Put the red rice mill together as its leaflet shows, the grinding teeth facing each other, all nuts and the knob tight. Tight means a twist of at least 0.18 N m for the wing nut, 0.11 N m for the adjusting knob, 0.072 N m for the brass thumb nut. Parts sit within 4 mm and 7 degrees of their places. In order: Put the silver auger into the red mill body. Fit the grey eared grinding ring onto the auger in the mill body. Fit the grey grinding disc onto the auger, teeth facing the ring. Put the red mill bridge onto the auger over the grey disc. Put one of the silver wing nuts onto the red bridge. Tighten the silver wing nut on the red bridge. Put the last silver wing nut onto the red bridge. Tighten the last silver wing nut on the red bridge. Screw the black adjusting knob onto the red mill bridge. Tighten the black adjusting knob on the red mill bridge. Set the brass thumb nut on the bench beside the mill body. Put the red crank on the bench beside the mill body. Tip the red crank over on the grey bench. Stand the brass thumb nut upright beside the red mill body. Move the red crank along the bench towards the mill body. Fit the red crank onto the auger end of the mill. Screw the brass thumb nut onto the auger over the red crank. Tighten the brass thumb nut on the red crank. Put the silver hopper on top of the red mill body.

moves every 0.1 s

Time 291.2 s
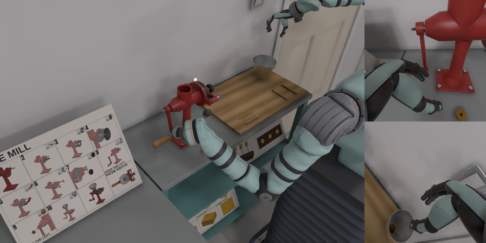C541 R597665582494599508426490566044t512511604i520568605m505567605e692621565 L504710471532583545591486461054t513494604i520427605m506427605e566713416

L525512511486500510500e509502479
L524513511486500510500e505501482
L522514511486500510500e507502493
L521514511486501510500e506502499
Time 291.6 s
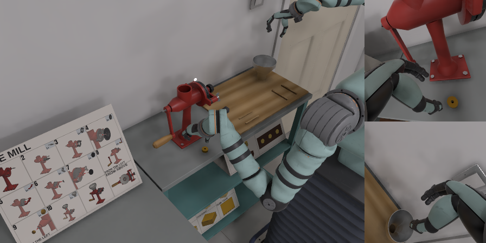C541 R597665582494599508426490566044t512511604i520568605m505567605e692621565 L513716475519594528593492464054t513494604i520427605m506427605e570714410

L518514511486501510500e503501500
L514515509486501510500e502501503
L510512506488501508500e501500505
L506508503491500506500e499500504
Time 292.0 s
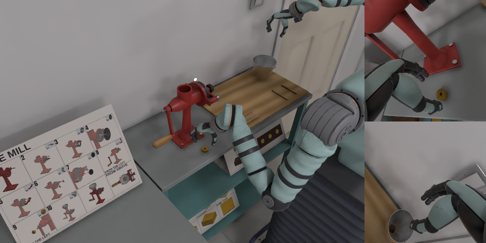C541 R597665582494599508426490566044t512511604i520568605m505567605e692621565 L520723479504600507593499464054t513494604i520427605m506427605e571714410

L503504501494500504500
hold
hold
hold
